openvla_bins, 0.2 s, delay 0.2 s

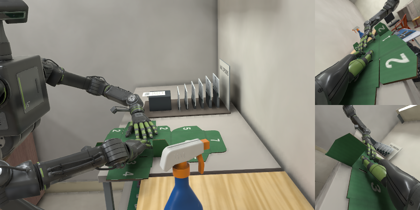R -81 205 989, 17 74 65, 21 -67 71, 34, tips 69 88 87, 32 132 108, 6 141 114, -21 133 109, -46 110 97. L -72 159 1185, 15 97 -18, -17 21 96, 31, tips 67 -90 84, 32 -132 108, 6 -141 114, -21 -133 109, -47 -112 94. Base. Camera 1272, -7 -95 -29

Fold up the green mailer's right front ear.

128 135 130 128 128 128 91 128 128 128 128 128 128 128 128 128 128 128 128 128 128 128 128 128 128 128 128 128 94 127 127 128 128 128 129 128 128 128 128 128 128 128 128 128 128 128 128
